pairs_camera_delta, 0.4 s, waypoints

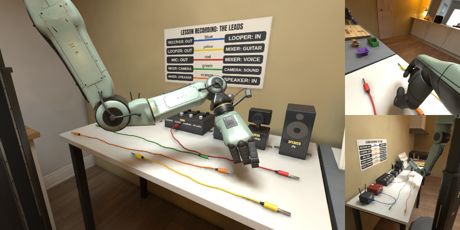R 245 142 563, 41 87 26, -10 33 -94, 21, tips 22 28 129, 23 84 130, 8 52 89, -13 49 80. Base. Camera 375, -1 -96 -30

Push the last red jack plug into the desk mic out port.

position x=-1 y=-1 z=+0 rotation rx=+0.0 ry=+0.0 rz=-0.1 grip=+1 thumb thumb_x=+0 thumb_y=-1 thumb_z=+0 index index_x=+0 index_y=+0 index_z=+0 middle middle_x=+0 middle_y=+0 middle_z=+0 ring ring_x=+0 ring_y=+0 ring_z=+0 | base forward=+68 left=-4 turn_left=-6.8
